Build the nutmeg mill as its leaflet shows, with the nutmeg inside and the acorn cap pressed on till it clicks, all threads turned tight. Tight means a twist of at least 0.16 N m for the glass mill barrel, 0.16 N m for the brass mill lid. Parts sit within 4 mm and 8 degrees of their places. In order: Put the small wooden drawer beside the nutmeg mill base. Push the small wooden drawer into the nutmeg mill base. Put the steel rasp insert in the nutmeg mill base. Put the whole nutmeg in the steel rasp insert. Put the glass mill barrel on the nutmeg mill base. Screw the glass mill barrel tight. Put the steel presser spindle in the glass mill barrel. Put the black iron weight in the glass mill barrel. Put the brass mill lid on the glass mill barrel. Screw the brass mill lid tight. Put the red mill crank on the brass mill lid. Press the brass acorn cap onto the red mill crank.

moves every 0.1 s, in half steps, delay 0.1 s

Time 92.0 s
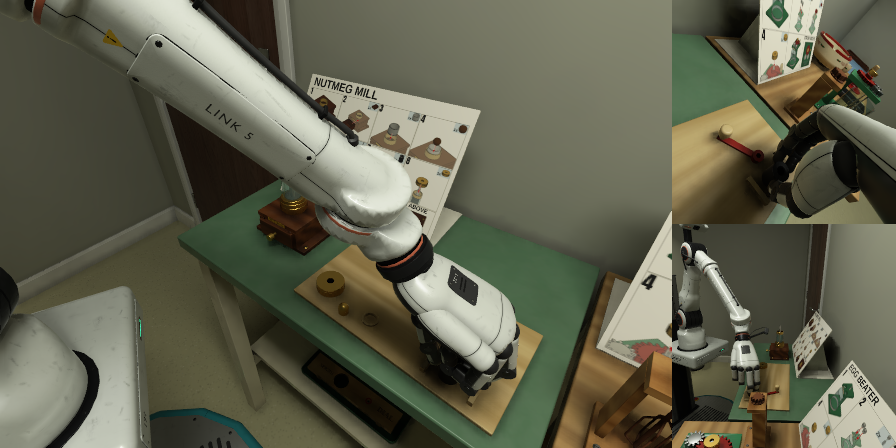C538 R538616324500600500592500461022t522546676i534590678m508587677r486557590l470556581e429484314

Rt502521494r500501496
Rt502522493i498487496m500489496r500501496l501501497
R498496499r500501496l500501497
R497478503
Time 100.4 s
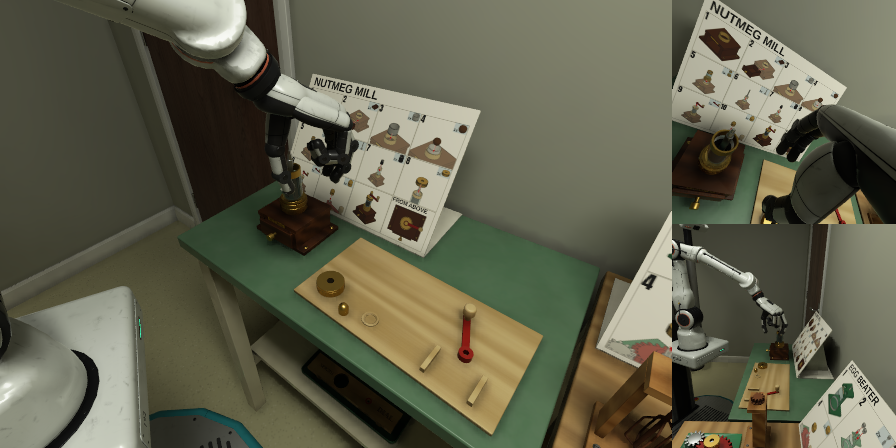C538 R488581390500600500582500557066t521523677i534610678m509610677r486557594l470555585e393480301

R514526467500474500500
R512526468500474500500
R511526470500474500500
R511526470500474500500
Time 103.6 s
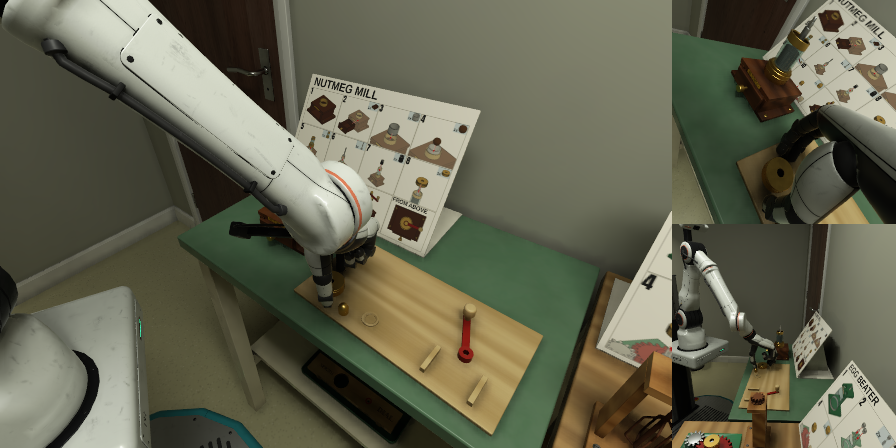C538 R496621367500600500516500599063t521524677i534608678m509608677r486557594l470555585e426483314

Rt500511500i500489500m500489500
Rt500503500i500499500m500499500r500500499
Rt501513497i499495498m500497498r500500497l500501497
R498500499t502526493i498489497m500491496r500500496l501500496
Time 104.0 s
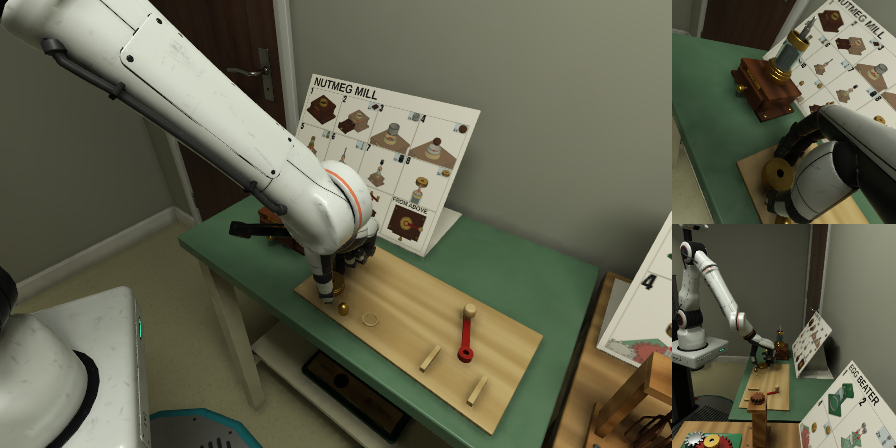C538 R496621368500600500516500599047t521532677i534600678m509600678r486557593l470555585e426483314

Rt503531491i498485496m500487495r500500496l501501496
Rt503528492r500500496l501501496
Rt503530491i498481496m500484495r500500496l501501496
Rr500501496
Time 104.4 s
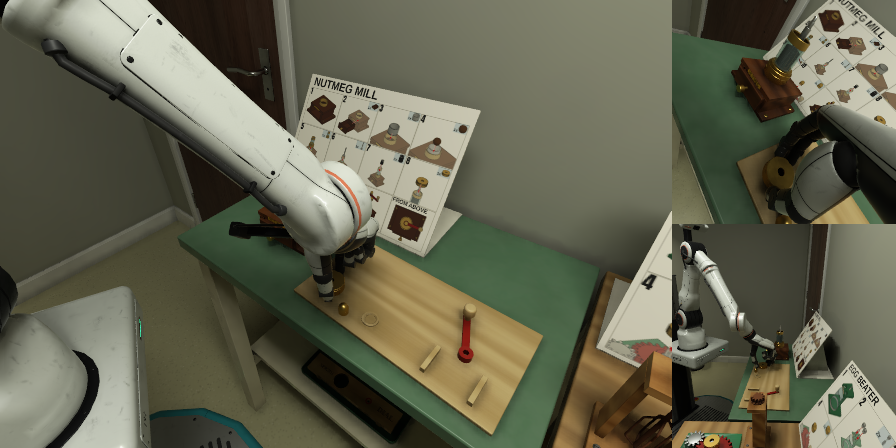C538 R496621368500600500516500599043t522536676i534600678m509600677r486557588l470557579e426483314

Rr500501496l500501497
Ri497483496r500501496l500501497
R498492499
R496474498500494500500r499501497l500501497
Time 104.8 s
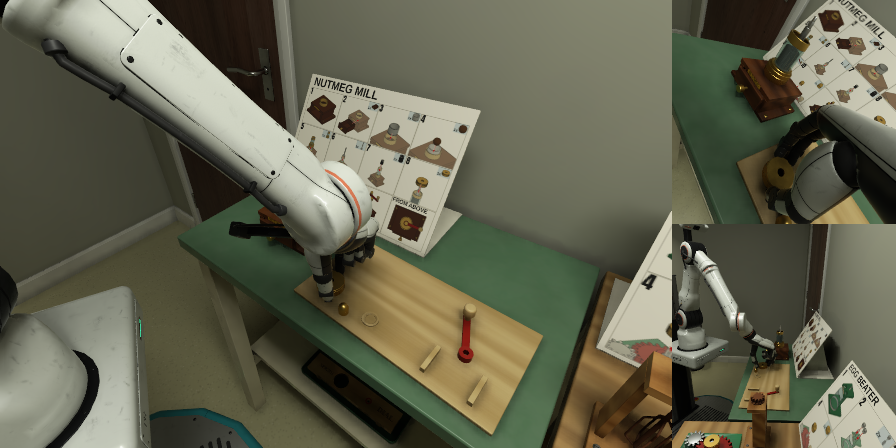C538 R496621368500600500516500599043t521535676i534599678m509599677r486558583l470558575e426483314

R494450499500488500500
R489424506500476500500
R480406515500464500500t502530492m499486496r500502498l500501499
R475396528497452501500
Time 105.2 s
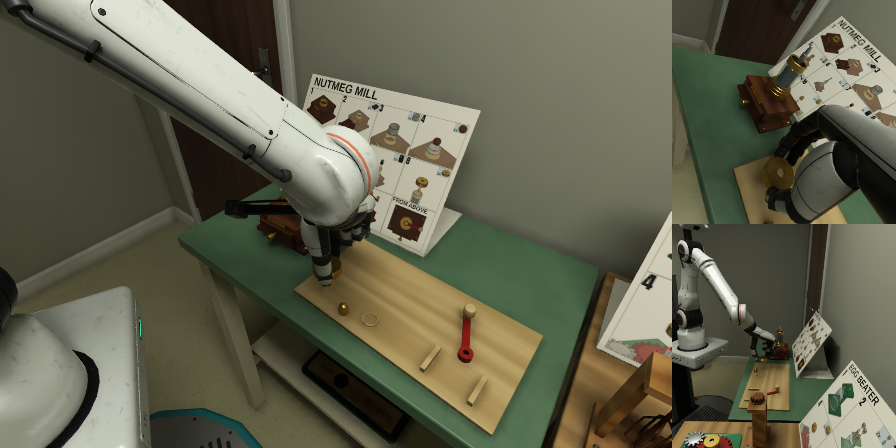C538 R494608369501600501502499600043t521535676i534599678m509599677r486559581l469559573e420482313

R472400540497448503500
R472408553498446504500t502529492i498484496r499501499
R472416560500446504500t502528492i498485496m500487496
R473424567500444504500t502527492
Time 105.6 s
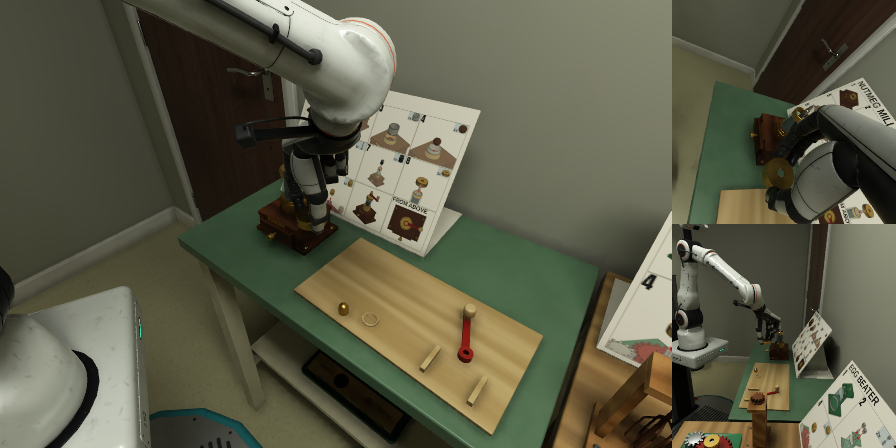C538 R488587379502600500463501593043t521535676i534599678m508599677r486561579l469560572e416481313

R471428577498444504500t502527493
R470436583498446504500
R469440591501446503500
R471454592501452503500
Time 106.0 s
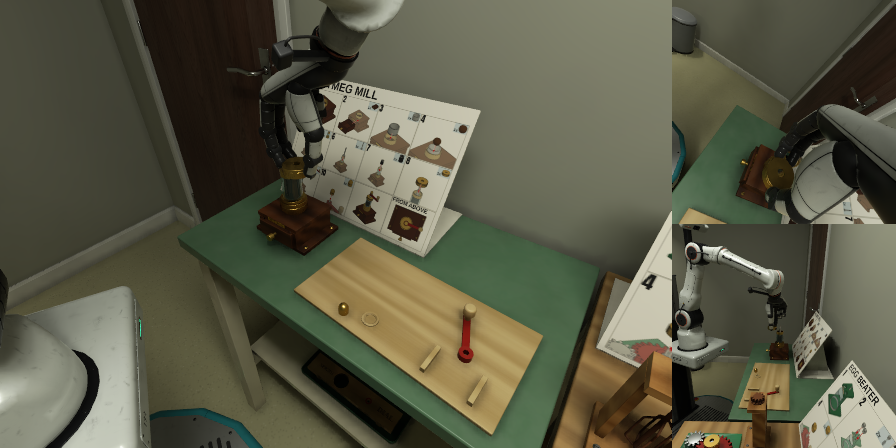C538 R482572396501600500428501569043t521535676i534599678m508599677r485561579l469560572e423483321

R476472585499460502500
R485496563499472502500
R493512541501482503500
R499512517501490503500
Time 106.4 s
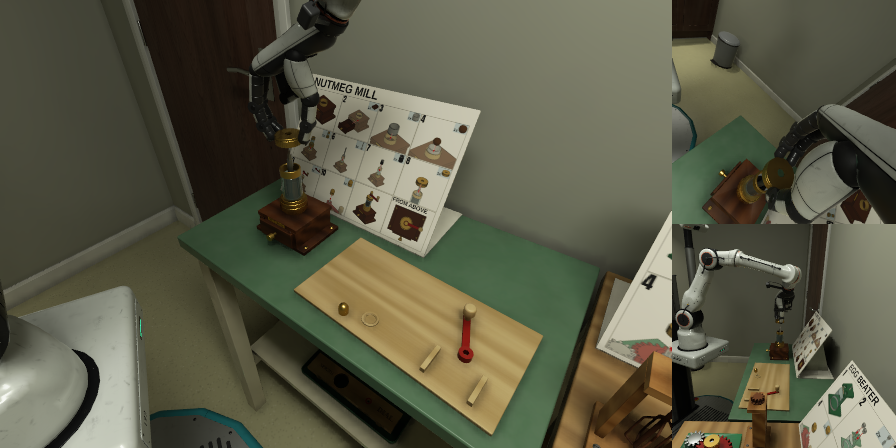C538 R478569413501600499412501547043t521535676i534599678m508599677r485561579l469560572e431489334

hold
hold
R497496497
hold
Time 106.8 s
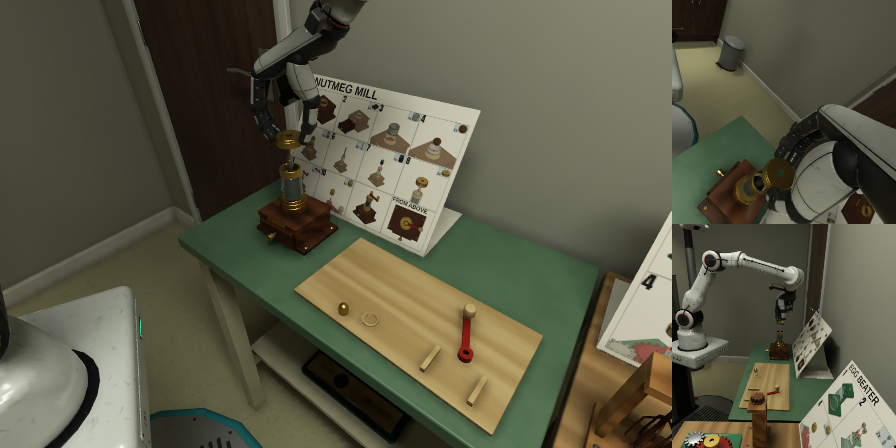C538 R477570414500600499410500544043t521535676i534599678m508599677r485561579l469560572e433491336

hold
R499506497
R497520497
R497530497
R497528497
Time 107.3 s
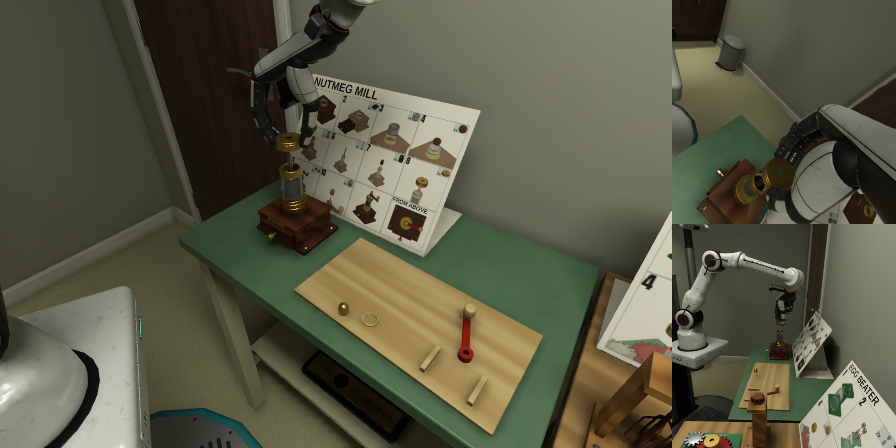C538 R477572414500600499410500545043t521535676i534599678m508599677r485561579l469560572e433491337

R497522497
R497518497
R497518497
R497518497
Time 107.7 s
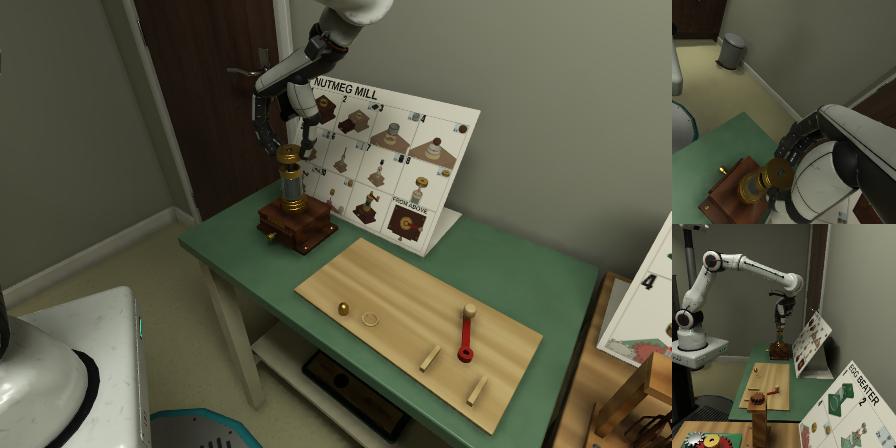C538 R477578414500600499410500545043t521535676i534599678m508599677r485561579l469560572e433491337

R497516497
R497516497
R499516497
R499518497
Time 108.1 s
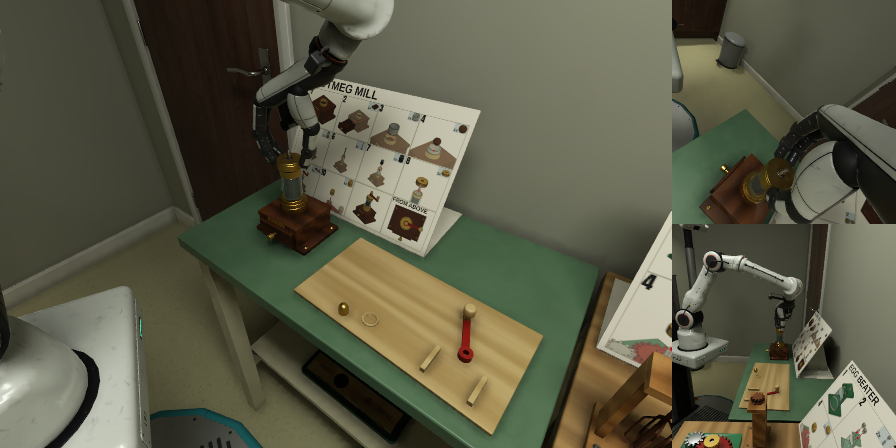C538 R476582414500600499410500545043t521535676i534599678m508599677r485561579l469560572e434492337

R499512497503500499500
hold
hold
R501504498500526500500
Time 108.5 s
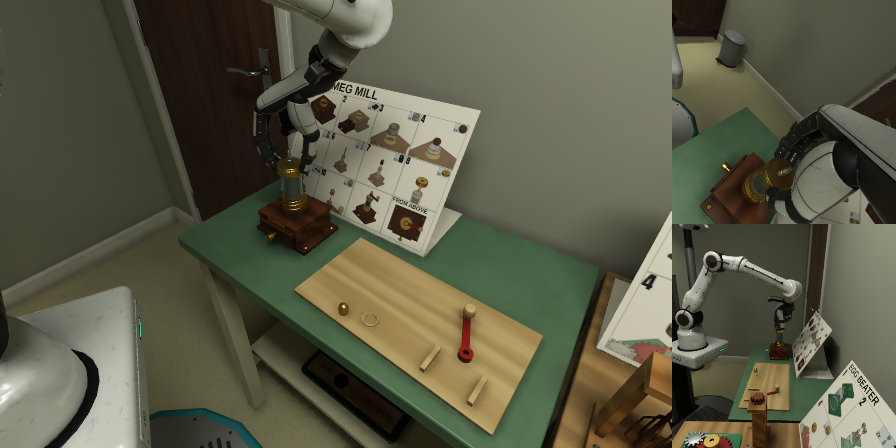C538 R476585414500600500411500545043t521534676i534599678m508599677r485561579l469560572e434492338

R499504497500554500500
R499504497500576500500
R498504495503592499500
R498502495503592497500t501529492i498486497
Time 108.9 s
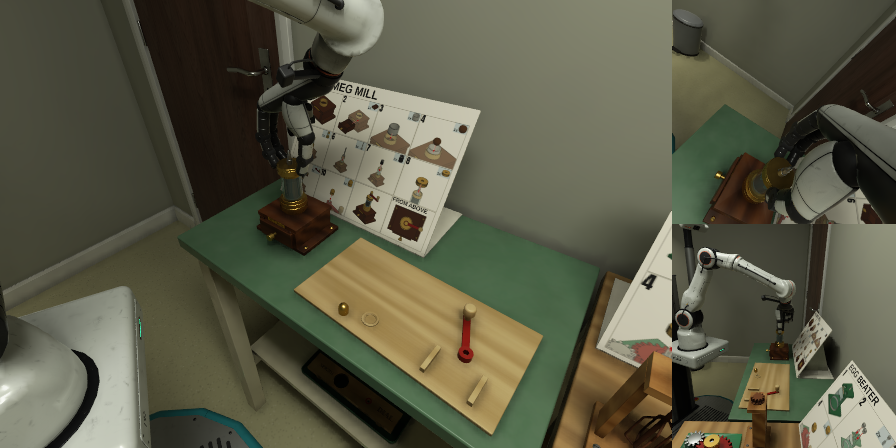C538 R476585414499600499432500574043t521534676i534599677m508598677r485561579l469560572e428487331

R498502495503590497500
R497504497503578497500
R497504497502562496500
R499504497501554498500
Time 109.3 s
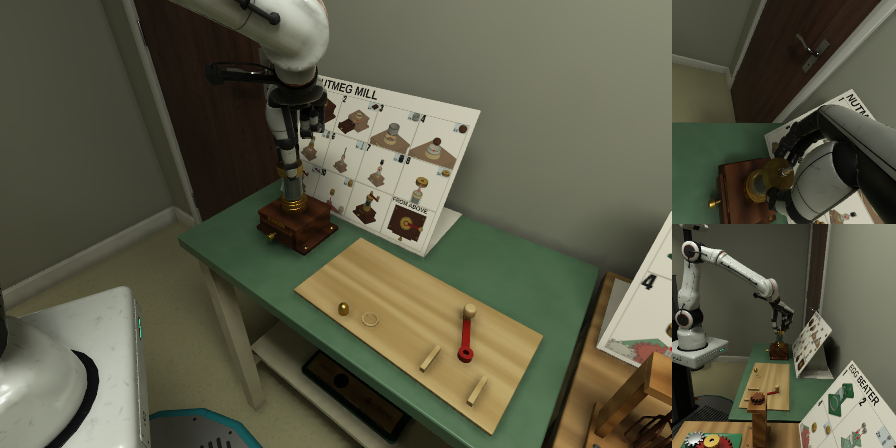C538 R476585414499600500491500600043t520535676i534599678m508599677r485561579l469560572e413481318

R499504497501550498500
R497504497501544498500
R497504497499538497500
R499504497499534497500t503527492
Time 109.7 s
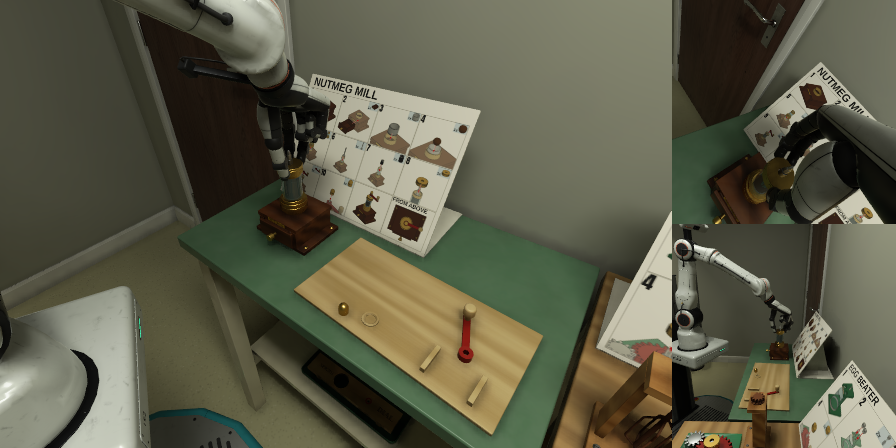C538 R476585413499600500530500596043t520535676i534599678m508599677r485561579l469560572e405479312

R499504497499534497500
R499504497500534500500
R499504497500532500500t504529492i498485497
R499504497498532499500
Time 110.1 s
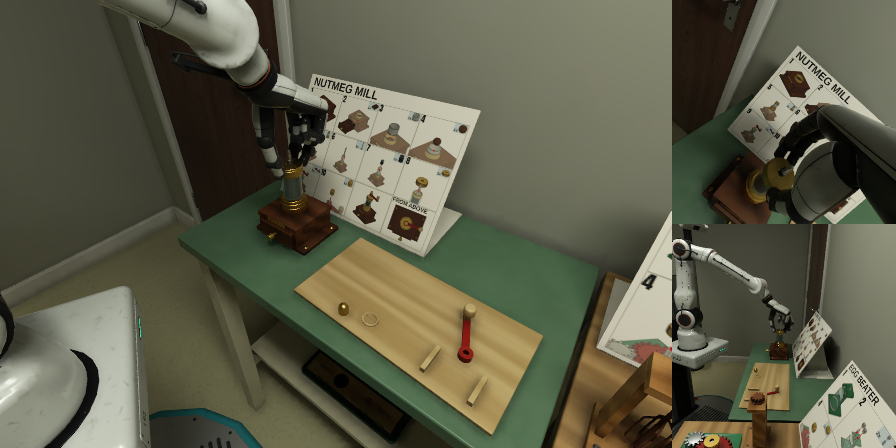C538 R476585414499600501554500584043t520535676i534599678m508599677r485561579l469560572e402479310

R499504497498534499500t504531491i498484496m500486495
R499504497499534497500
R499504497499534497500t503530492m500486496
R499504497498534499500
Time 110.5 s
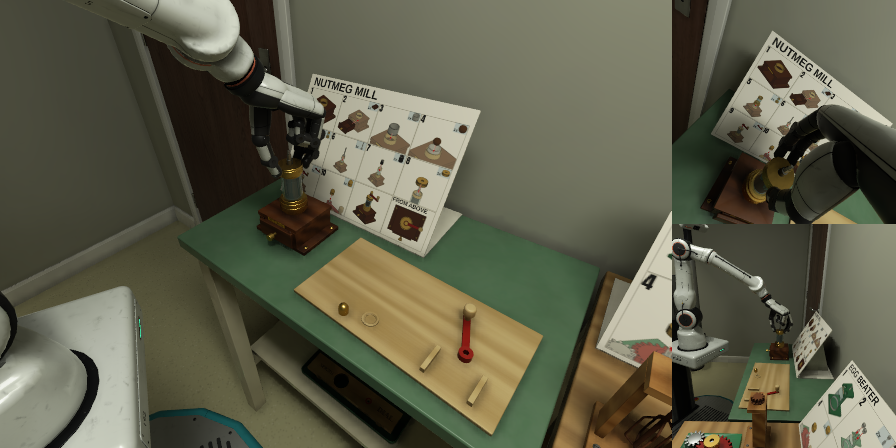C538 R476585414500600501573500568043t521535676i534599678m508599677r485561579l469560572e401479309

R499504497498536499500
R499504497498546499500
R499502497500560500500t504529492i497485496m500487496
R499502497500568500500
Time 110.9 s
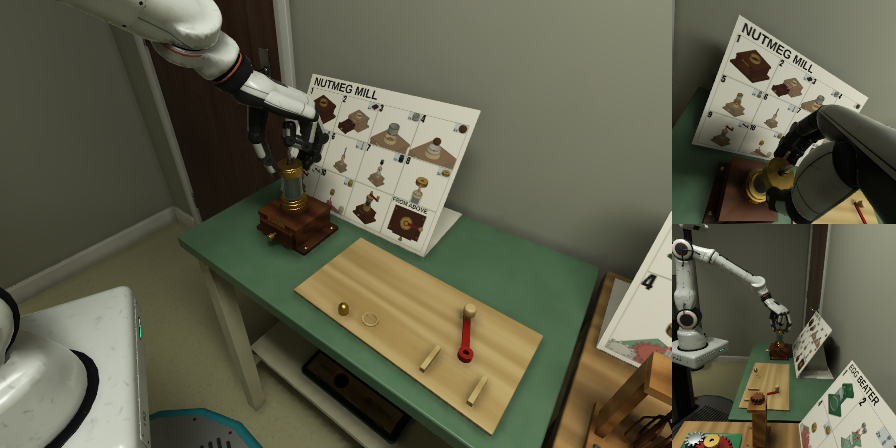C538 R476585414500600501590500544043t520535676i534599678m508599677r485561579l469560572e402479311

R500502500497578501500
R500502500497590501500
R500500500497596501500
R500500500497602501500
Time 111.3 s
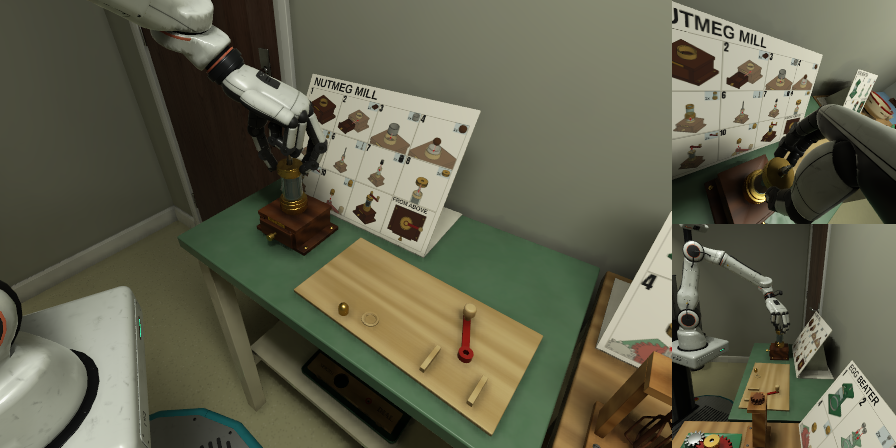C538 R475585414500600501599500486043t521535676i534599678m508599677r485561579l469560572e406481323

R502500501497600501500
R502500501497602501500
R502498501499602502500
R502498501499600502500
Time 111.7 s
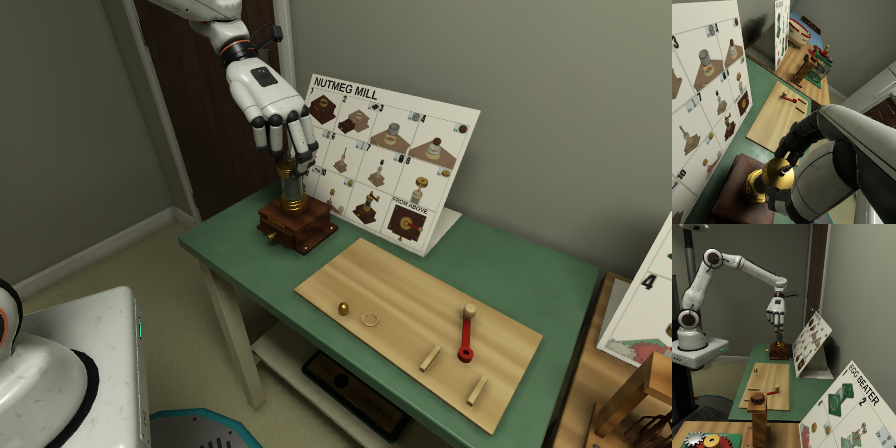C538 R476585414501600501560500420043t521535676i534599678m508599677r485561579l469560572e415489345

R502498501499588502500
R502498501501572503500
R500498500501544503500
R500498500501518503500
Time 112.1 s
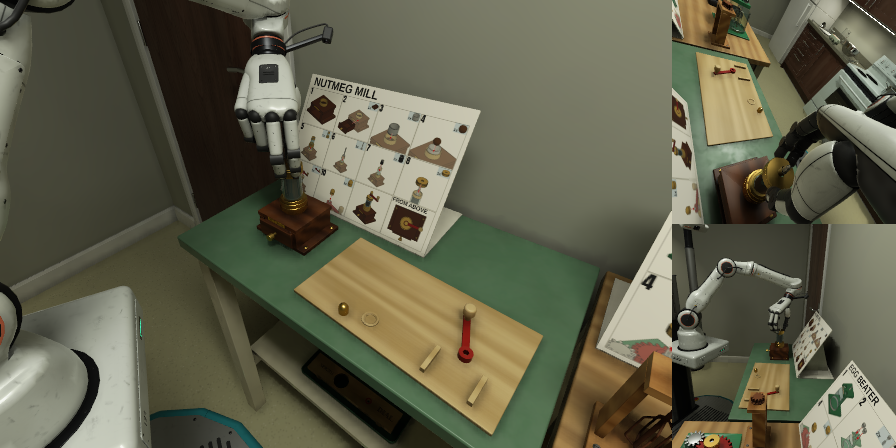C538 R476585414501600500499500400043t521535676i534599678m508599678r485561579l469560572e425499357

hold
Rt503527492
Rt502525494i498486497m500487496
Rt501511498i499494499m500494498
Rt500499500i500501500m500501500
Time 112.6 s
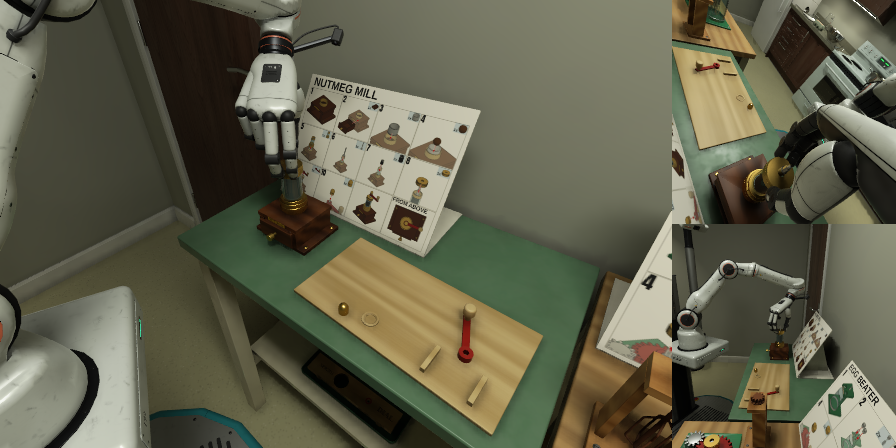C538 R476585414500600500491500400045t521534676i534601678m508600678r485561579l469560572e427500358

Rt500499500
Rt500498500i500501500m500501500
Rt500498500i500501500m500501500
Rt500496500i500503500m500503500
Rt500494500i499506500m501506500r500498506l501497504
Ri499506500m501506500r500498505l500498504
Ri500502500m501502500r500497510l501497508
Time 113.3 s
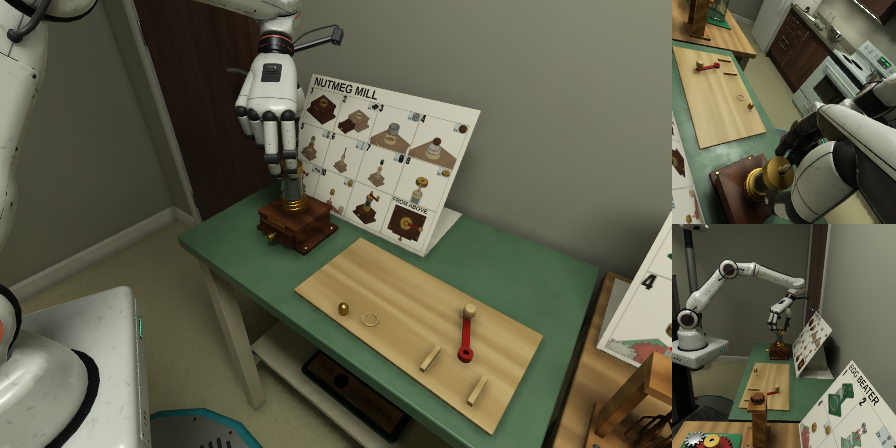C538 R476585415500600500491500400054t521530676i534605678m508605678r485560580l469559573e427500358

Ri500499500l501499504
Rr500500505l501500502
Rr500500503l501500502
Rr500500503
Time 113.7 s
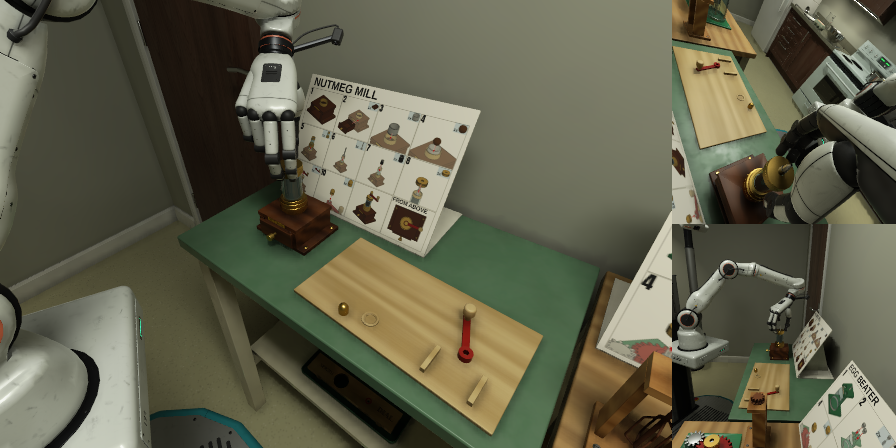C538 R476585415500600500491500400059t521527676i533607678m509607678r486557590l469557580e426500358

Rr500500503l500500502
R500498496500482500500r500500502l500500503
R500498496500456500500
R497498497501430498500
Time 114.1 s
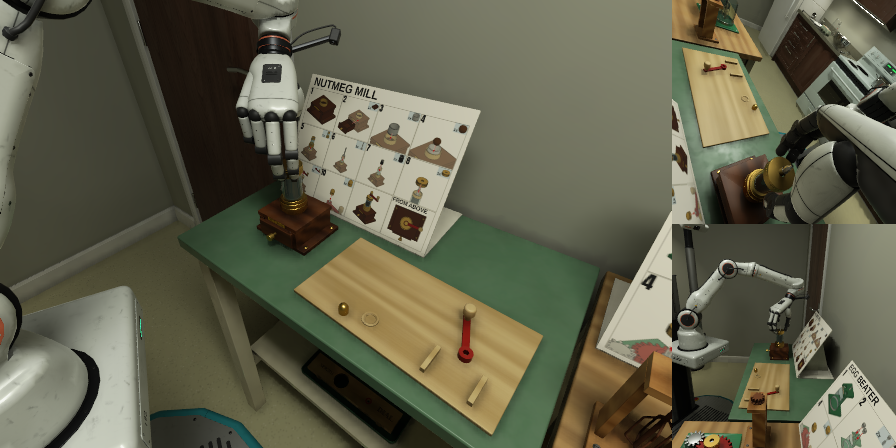C538 R476585414499600500501500400059t521527676i533607678m509607678r486557593l469556583e426500358

R497498497501410498500l501499501
R495496496499400497500
R498496495499400497500
R498496495501398498500
